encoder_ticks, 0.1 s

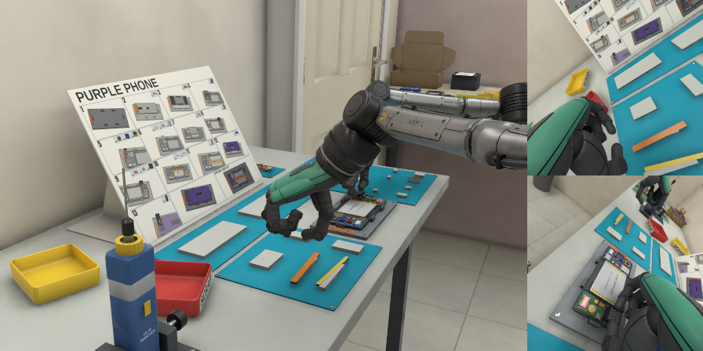R joints 67 30 -57 73 91 -75 -56, 561 -76 870, 0 0 -100, 4 100 0, 9, tips 17 29 106, 18 62 108, 7 43 69, -10 41 61, -21 40 55. L joints 96 74 -96 116 56 -63 60, 523 298 925, 0 0 -100, -99 -15 0, 6, tips 18 -32 106, 18 -62 108, 7 -44 74, -10 -40 66, -21 -39 60. Torso joints 242. Base. Camera 216 945 1263, 46 -83 -31, -87 -49 1
2815,2384,1395,2877,3080,1194,1407,9,17,29,106,18,62,108,7,43,69,-10,41,61,-21,40,55,3145,2892,960,3367,2680,1337,2730,6,18,-32,106,18,-62,108,7,-44,74,-10,-40,66,-21,-39,60,242,0,0,2048

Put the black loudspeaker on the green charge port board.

2811,2380,1394,2873,3077,1200,1405,6,17,30,105,18,59,106,7,43,69,-10,41,61,-21,40,55,3146,2893,960,3368,2680,1337,2730,6,18,-32,107,18,-62,108,7,-43,74,-10,-40,66,-21,-39,60,242,0,0,2048
